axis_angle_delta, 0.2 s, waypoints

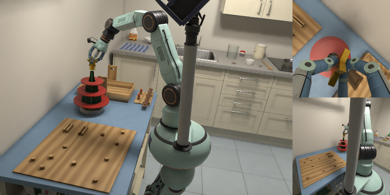R 542 -258 334, 45 14 -88, 24 -97 -4, 6, tips 0 -14 145, 6 7 142, -5 7 143. Base. Camera -31 1292 869, 12 -90 -42, -98 -18 10

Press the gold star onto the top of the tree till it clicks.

position: 0.0 0.0 -1.3; gripper: 2.9; thumb: 0.0 2.9 -2.0; index: -2.7 -2.0 -2.7; middle: 2.7 -2.1 -2.8
base: 0.0 0.0 0.0
